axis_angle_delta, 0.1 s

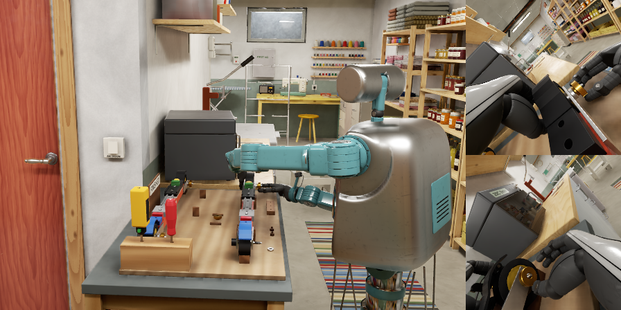R 605 -143 931, 82 58 0, 57 -80 -18, 32, tips 9 25 123, 24 72 126, 6 72 126. L 662 -81 950, 20 -28 -94, -54 77 -34, 7, tips 16 -32 124, 17 -63 125, 6 -45 63. Base. Camera -526 1469 1495, 61 -76 -21, -78 -63 1

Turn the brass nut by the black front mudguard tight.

right position: -0.2 0.5 1.2; rotation: 0.54 -0.74 0.40 0.3; gripper: 4.1; thumb: 0.6 -0.9 0.1; index: 0.0 -0.1 0.0; middle: 0.0 0.0 0.0
left position: -0.2 -0.2 0.0; rotation: -0.20 0.23 -0.95 0.2; gripper: 0.0; thumb: 0.5 -1.7 -0.5; index: 0.2 2.0 -0.8; middle: 0.0 0.0 0.0
base: 0.0 0.0 0.0
